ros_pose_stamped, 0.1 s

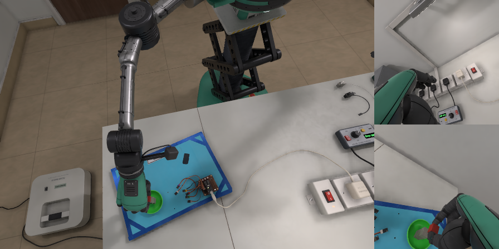R 567 -651 101, 0 0 -100, 92 -40 0, 4, tips 15 33 124, 16 60 125, 7 46 63, -10 43 56, -22 42 51. L 563 -20 343, 0 0 -100, -100 0 0, 96, tips 15 12 123, 21 -106 124, 4 -106 125, -13 -107 122, -28 -104 102. Base. Camera 665 -532 687, -42 12 -90, 37 93 -5
right_pose: {position: {x: 0.5668, y: -0.6511, z: 0.1014}, orientation: {x: 0.835, y: 0.550, z: 0.000, w: 0.003}}
right_gripper: {position: 0.0041}
right_thumb: {thumb_x: 0.0152, thumb_y: 0.0334, thumb_z: 0.1239}
right_index: {index_x: 0.0156, index_y: 0.0595, index_z: 0.1253}
right_middle: {middle_x: 0.0069, middle_y: 0.0455, middle_z: 0.0628}
right_ring: {ring_x: -0.0100, ring_y: 0.0431, ring_z: 0.0558}
right_little: {little_x: -0.0218, little_y: 0.0418, little_z: 0.0511}
left_pose: {position: {x: 0.5634, y: -0.0197, z: 0.3427}, orientation: {x: -0.707, y: 0.707, z: 0.000, w: 0.000}}
left_gripper: {position: 0.0960}
left_thumb: {thumb_x: 0.0151, thumb_y: 0.0120, thumb_z: 0.1231}
left_index: {index_x: 0.0211, index_y: -0.1057, index_z: 0.1242}
left_middle: {middle_x: 0.0040, middle_y: -0.1062, middle_z: 0.1253}
left_ring: {ring_x: -0.0126, ring_y: -0.1069, ring_z: 0.1215}
left_little: {little_x: -0.0281, little_y: -0.1044, little_z: 0.1022}
base: {forward: 0.0000, left: 0.0000, turn_left: 0.000}

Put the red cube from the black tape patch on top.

right_pose: {position: {x: 0.5666, y: -0.6499, z: 0.0888}, orientation: {x: 0.843, y: 0.539, z: 0.000, w: 0.002}}
right_gripper: {position: 0.0000}
right_thumb: {thumb_x: 0.0169, thumb_y: 0.0475, thumb_z: 0.1191}
right_index: {index_x: 0.0176, index_y: 0.0455, index_z: 0.1203}
right_middle: {middle_x: 0.0068, middle_y: 0.0447, middle_z: 0.0635}
right_ring: {ring_x: -0.0102, ring_y: 0.0433, ring_z: 0.0556}
right_little: {little_x: -0.0213, little_y: 0.0413, little_z: 0.0508}
left_pose: {position: {x: 0.5635, y: -0.0199, z: 0.3425}, orientation: {x: -0.707, y: 0.707, z: 0.000, w: 0.000}}
